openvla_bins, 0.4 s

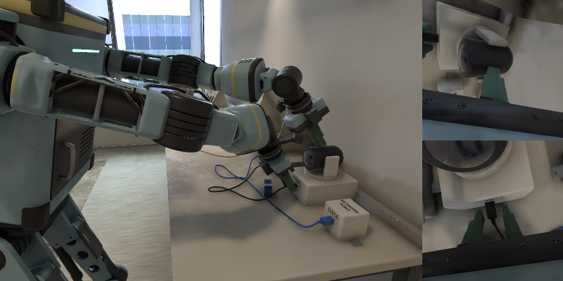R 235 134 793, 50 78 37, 19 32 -93, 32. L 320 5 766, 55 79 28, 81 -58 5, 0. Base. Camera 417, -1 -95 -31

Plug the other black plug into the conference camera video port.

121 118 122 126 128 129 74 126 117 124 128 128 128 0 128 128 128
